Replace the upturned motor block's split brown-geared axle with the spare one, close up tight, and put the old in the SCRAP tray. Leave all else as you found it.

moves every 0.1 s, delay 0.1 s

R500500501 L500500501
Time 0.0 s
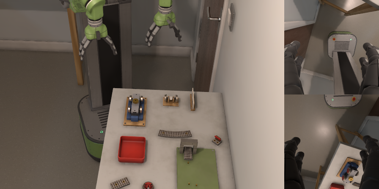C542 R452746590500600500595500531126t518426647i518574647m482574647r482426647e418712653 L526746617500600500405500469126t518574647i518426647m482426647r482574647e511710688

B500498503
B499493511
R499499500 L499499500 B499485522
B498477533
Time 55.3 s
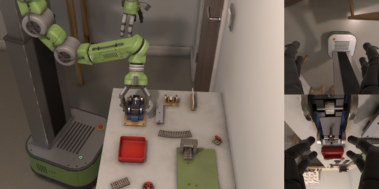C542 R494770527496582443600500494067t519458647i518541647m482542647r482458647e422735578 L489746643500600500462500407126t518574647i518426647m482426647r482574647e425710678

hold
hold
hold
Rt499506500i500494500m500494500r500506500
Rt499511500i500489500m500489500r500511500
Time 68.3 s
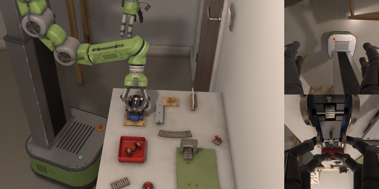C542 R494771528496582443600501494052t518466646i518534646m482511641r482489641e422735578 L489746643500600500462500407126t518574647i518426647m482426647r482574647e425710678

Rt500499500i500501500m500501500
Rt500499500i500501500m500502500r500498500
Rt500498500i500501500m500503500r500497500
Rt500498500i500502500m500503500r500497500
R499496500t500495500i500505500m500509502r500491502
R499491500t500492500i500509500m500521504r500479504
R499482501t500495500i500506500m500522504r500478504
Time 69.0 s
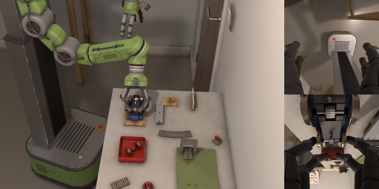C542 R494771528496582443600501494058t518463646i518537646m482516642r482485642e422735578 L489746643500600500462500407126t518574647i518426647m482426647r482574647e425710678

R502475501t500499500i500502500m500517503r500483503
R516474503499500500500t500502500i500498500m500509501r500491501
R531479506498500500500m500505501r500495501
R542490509497500500500
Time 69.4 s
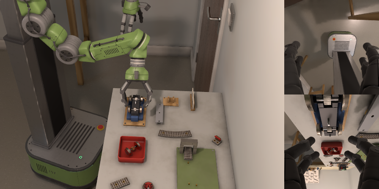C542 R496762528496582443600500494068t518459646i518542646m482538646r482463646e426732577 L489746643500600500462500407126t518574647i518426647m482426647r482574647e425710678

R546501510497500500500
R542509509497499499500
R533513508498499499500
R518515505
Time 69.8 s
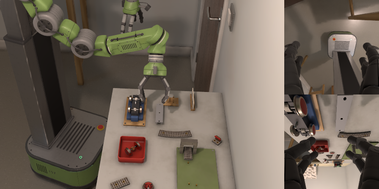C542 R515761532495579439600501494065t518460647i518541646m482540647r482460647e442725578 L489747643500600500462500407126t518574647i518426647m482426647r482574647e425710678

R505513502
R498509500
hold
hold
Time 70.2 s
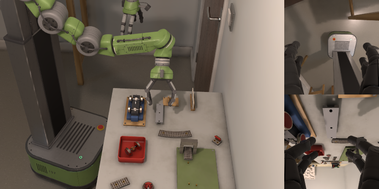C542 R520767533496579439600500494065t518460647i518541646m482540647r482460647e445723579 L489746643500600500462500407126t518574647i518426647m482426647r482574647e425710678

hold
R499503498t500503500i500497500m500497500r500503500
R499507496499500500500t500508500i500492500m500492500r500508500
R499512493t500501500i500498500m500498500r500502500
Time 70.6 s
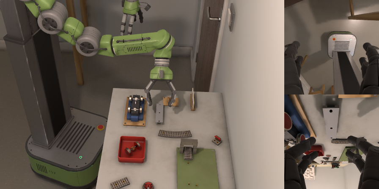C542 R519768533496579439600500494064t518460647i518540646m482540647r482460647e445723579 L489747643500600500462500407126t518574647i518426647m482426647r482574647e425710678

R499516492t500505499i500492499m500492499r500508499
R499518494500500499500t500502500i500498500m500498500r500502500
R499517498t500505500i500495500m500495500r500505500
R499512500t500504500i500496500m500496500r500503500
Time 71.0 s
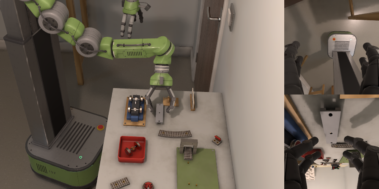C542 R519774530496579438600500494051t518466646i518533646m482533646r482468646e445724578 L489746643500600500462500407126t518574647i518426647m482426647r482574647e425710678

R499508500t500502500r500504500
Rt500508499i500489498m500488498r500512498
Rt500501500i500498500m500498500r500502500
Rt500506499i500492499m500492498r500508498
